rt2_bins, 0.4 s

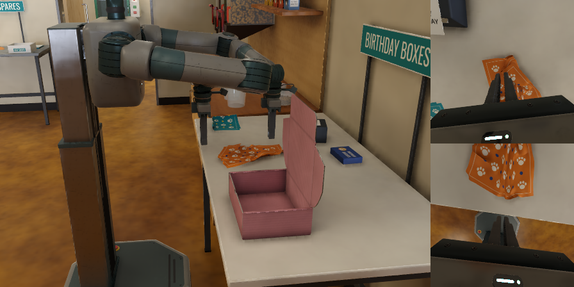R 354 -10 880, 0 0 -100, 2 -100 0, 8. L 640 49 870, 0 0 -100, -5 -100 0, 11. Base. Camera 254 -1580 1474, 9 93 -36, 100 -10 -1

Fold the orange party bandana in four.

0 174 91 111 129 128 145 237 148 150 93 128 128 128 234 128 128 128
